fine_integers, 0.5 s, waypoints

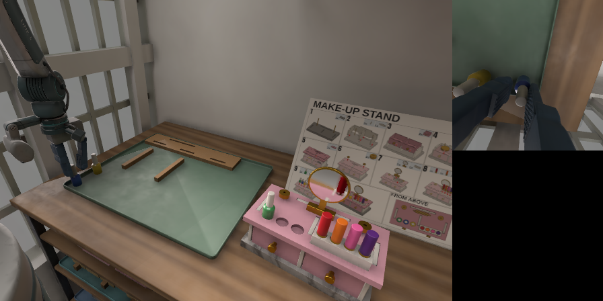R 399 312 57, 0 0 -100, -100 6 0, 23. Base. Camera 111 -376 483, 75 44 -49, 52 -85 4
39904,31208,5671,-21515,22866,-26,2306,0,0,0

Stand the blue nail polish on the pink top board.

39908,31211,5700,-21510,22860,-26,6,6,28,-2
